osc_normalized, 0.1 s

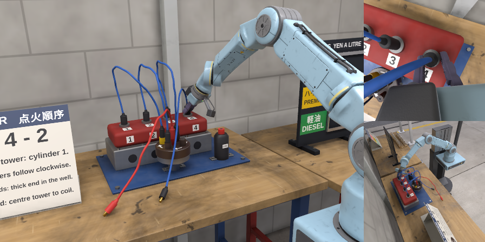R 156 -738 169, 34 -55 -77, -85 -53 1, 29. Base. Camera 615 354 489, -36 -89 -29, -92 38 -4

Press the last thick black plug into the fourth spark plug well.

[-0.006, 0.043, 0.038, 0.011, -0.003, -0.007, 0.18, 0.000, 0.000, 0.000]
